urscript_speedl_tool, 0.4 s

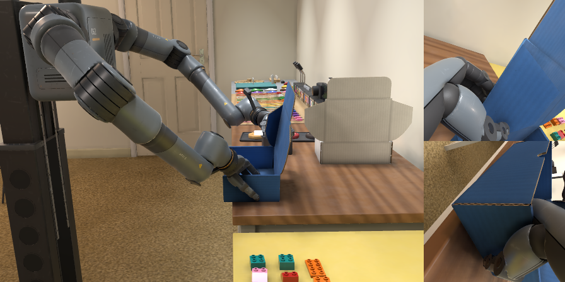R 103 446 1131, 62 78 -8, 11 2 99, 5, tips 16 34 123, 24 56 122, 6 56 123, -13 55 120. L 189 322 1315, -17 35 -92, -98 0 18, 29, tips 16 -22 123, 25 -67 124, 6 -68 124, -14 -65 121. Base. Camera 1247, -1 25 97, 100 4 0

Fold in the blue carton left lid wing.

speedl(in_tool([0.000, 0.000, 0.000, 0.00, 0.00, 0.00]), a=5) # right
rq_move(255) # right
set_thumb([0.000, 0.000, 0.000]) # right
set_index([0.000, 0.000, 0.000]) # right
set_middle([0.000, 0.000, 0.000]) # right
set_ring([0.000, 0.000, 0.000]) # right
speedl(in_tool([0.001, -0.001, 0.002, -0.02, -0.01, 0.01]), a=5) # left
rq_move(198) # left
set_thumb([0.000, -0.006, 0.000]) # left
set_index([-0.001, 0.003, 0.000]) # left
set_middle([0.000, 0.002, 0.000]) # left
set_ring([0.001, 0.003, 0.000]) # left
set_base([0.000, 0.000, 0.000])
